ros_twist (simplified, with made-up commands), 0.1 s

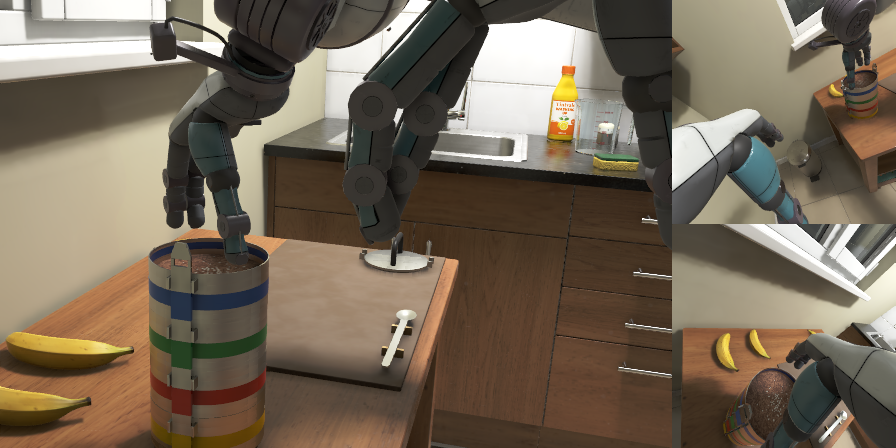R 758 144 232, -2 4 -100, 58 -82 -4, 119, tips 21 -19 149, 30 135 150, 6 135 152. L 503 499 363, 0 0 -100, -100 0 0, 119, tips 22 14 152, 30 -130 154, 6 -130 154. Base. Camera 564 862 447, 9 -96 -26, -99 -10 5

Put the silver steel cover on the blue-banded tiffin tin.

right_twist: {linear: {x: -0.051, y: -0.170, z: 0.112}, angular: {x: 0.00, y: -0.01, z: 0.15}}
right_gripper: {position: 0.119}
right_thumb: {thumb_x: 0.000, thumb_y: 0.000, thumb_z: 0.000}
right_index: {index_x: 0.000, index_y: 0.000, index_z: 0.000}
right_middle: {middle_x: 0.000, middle_y: 0.000, middle_z: 0.000}
left_twist: {linear: {x: 0.000, y: 0.000, z: 0.000}, angular: {x: 0.00, y: 0.00, z: 0.00}}
left_gripper: {position: 0.119}
left_thumb: {thumb_x: 0.000, thumb_y: 0.000, thumb_z: 0.000}
left_index: {index_x: 0.000, index_y: 0.000, index_z: 0.000}
left_middle: {middle_x: 0.000, middle_y: 0.000, middle_z: 0.000}
cmd_vel: {linear: {x: 0.000, y: 0.000}, angular: {z: 0.00}}
